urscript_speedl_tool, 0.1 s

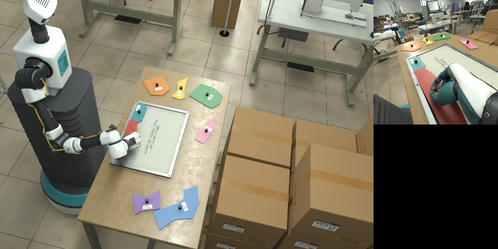R -185 1466 1058, -32 74 59, 88 0 48, 4, tips 14 31 124, 17 57 126, 6 44 70, -10 40 62, -20 38 55. Base. Camera 1517, 6 78 62, 100 -8 0

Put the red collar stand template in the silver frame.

speedl(in_tool([-0.011, 0.012, 0.009, 0.03, 0.12, 0.14]), a=5)
rq_move(255)
set_thumb([0.000, 0.000, 0.000])
set_index([0.000, 0.000, 0.000])
set_middle([0.000, 0.000, 0.000])
set_ring([0.000, 0.000, 0.000])
set_little([0.000, 0.000, 0.000])
set_base([0.000, 0.000, 0.00])
